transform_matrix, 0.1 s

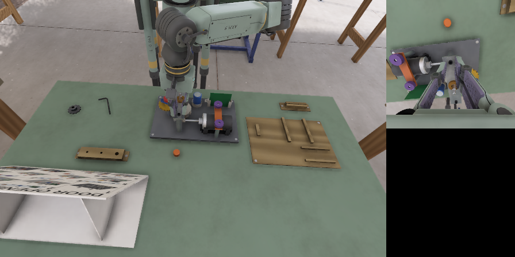R 609 -46 960, -1 1 -100, -31 -95 -1, 18. Base. Camera 1026 -79 1411, -59 12 -80, 14 99 4
matrix: 0.950 -0.312 -0.006 0.609 -0.312 -0.950 0.007 -0.046 -0.008 -0.005 -1.000 0.960; gripper: 0.018
base: 0.000 0.000 0.000

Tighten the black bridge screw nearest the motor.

matrix: 0.947 -0.320 -0.004 0.609 -0.320 -0.947 -0.001 -0.046 -0.003 0.002 -1.000 0.953
